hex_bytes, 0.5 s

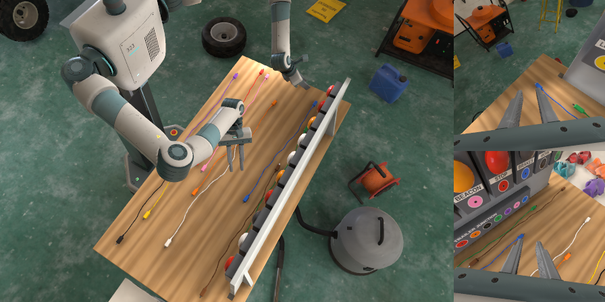R 17 1251 576, 6 84 -54, -99 -1 -12, 32. L 351 1294 1031, 56 81 18, 30 0 -95, 32. Base. Camera 1446, -2 89 46, 100 2 0

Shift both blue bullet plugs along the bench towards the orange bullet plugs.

6FB66ECB65849F4B0BC0869F9EBBC2A0494F5C9BFA800800800
